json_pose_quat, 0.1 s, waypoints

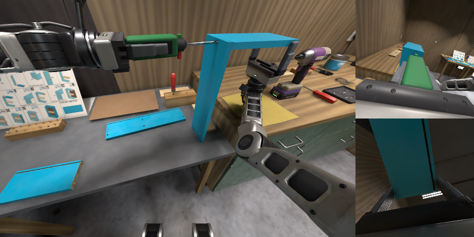R 555 -304 379, -5 10 99, -95 -30 -1, 105. L 436 42 392, 31 -95 -3, -95 -31 3, 42. Base. Head 0 44. Camera 123 0 464, 72 0 -70, 0 -100 0
{"right": {"position": [0.555, -0.304, 0.379], "rotation": [0.591, -0.050, 0.028, 0.805], "gripper": 0.105}, "left": {"position": [0.436, 0.042, 0.392], "rotation": [0.416, 0.587, -0.412, 0.559], "gripper": 0.042}, "base": [0.000, 0.000, 0.000], "head": [0.000, 0.770]}

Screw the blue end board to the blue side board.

{"right": {"position": [0.554, -0.289, 0.383], "rotation": [0.580, -0.062, 0.040, 0.811], "gripper": 0.095}, "left": {"position": [0.437, 0.031, 0.394], "rotation": [0.406, 0.582, -0.416, 0.569], "gripper": 0.032}, "head": [-0.001, 0.763]}
